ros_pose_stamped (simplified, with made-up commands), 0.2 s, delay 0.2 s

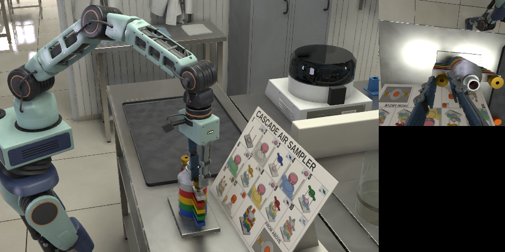R 239 -592 182, 0 1 -100, 1 100 1, 29. Base. Camera -413 -1474 910, 51 72 -47, 81 -58 -1
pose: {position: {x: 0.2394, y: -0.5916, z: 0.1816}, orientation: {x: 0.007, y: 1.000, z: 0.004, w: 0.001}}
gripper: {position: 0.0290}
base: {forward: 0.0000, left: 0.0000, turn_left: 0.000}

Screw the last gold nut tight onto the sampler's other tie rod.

pose: {position: {x: 0.2394, y: -0.5915, z: 0.1729}, orientation: {x: 0.007, y: 1.000, z: 0.004, w: 0.001}}
gripper: {position: 0.0193}
base: {forward: 0.0000, left: -0.0001, turn_left: 0.000}
